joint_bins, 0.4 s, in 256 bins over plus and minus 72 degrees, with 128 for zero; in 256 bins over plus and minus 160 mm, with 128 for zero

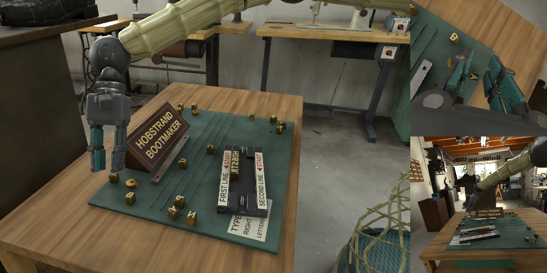R joints 102 -12 42 42 -11 -58 104, 916 295 74, -10 49 -87, 98 19 0, 29. Torso joints 499. Base. Camera 585 729 432, 22 -84 -50, -97 -25 0

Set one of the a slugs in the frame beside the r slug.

127 128 128 127 128 128 128 67 128 128 128 128
